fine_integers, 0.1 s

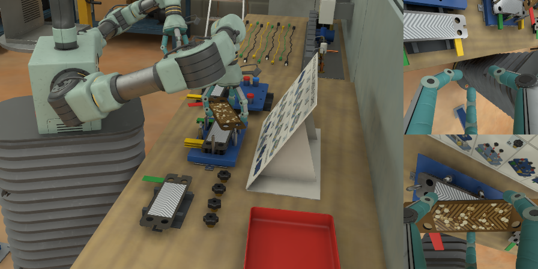R 465 -133 130, 0 0 -100, -50 -86 0, 108, tips 0 -70 146, 63 32 146, -38 23 147. L 386 284 168, 0 -53 -85, 0 -85 53, 45, tips 0 43 146, 22 -12 147, -21 -10 146. Base. Camera 147 -1341 692, 18 87 -46, 98 -20 1
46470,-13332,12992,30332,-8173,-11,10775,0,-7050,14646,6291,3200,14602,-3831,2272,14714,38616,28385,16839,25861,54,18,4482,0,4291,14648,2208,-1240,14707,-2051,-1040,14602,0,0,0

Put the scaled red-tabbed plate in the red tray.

45643,-15236,12980,29607,-10459,-22,9288,0,-6824,14732,5849,3433,14663,-2405,1419,14409,38631,28402,16829,25849,54,11,4444,0,4268,14633,2110,-1179,14681,-2026,-1015,14590,12,12,5
